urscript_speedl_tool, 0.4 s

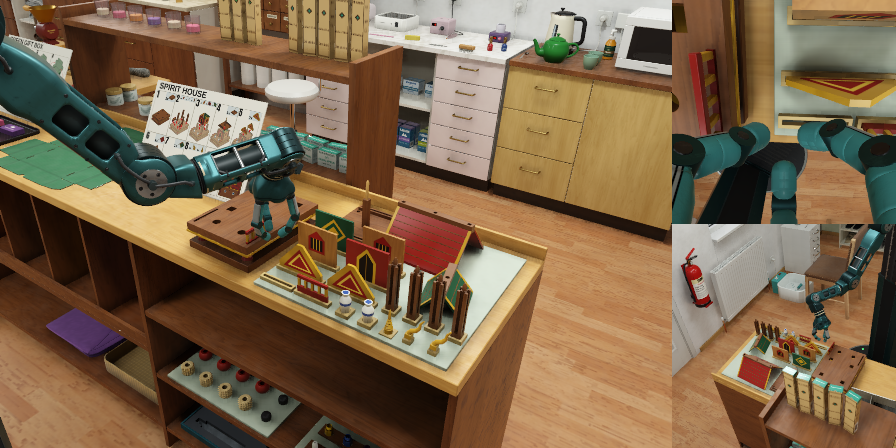R -131 652 1107, -3 100 4, 45 5 -89, 23, tips 0 -20 153, 17 10 153, -17 10 152. Base. Camera 1627, 1 50 87, 100 -2 0

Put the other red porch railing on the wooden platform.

speedl(in_tool([0.043, 0.145, 0.035, -0.04, 0.03, 1.19]), a=5)
rq_move(214)
set_thumb([0.000, 0.000, 0.000])
set_index([0.000, 0.000, 0.000])
set_middle([0.000, 0.000, 0.000])
set_base([0.000, 0.000, 0.000])
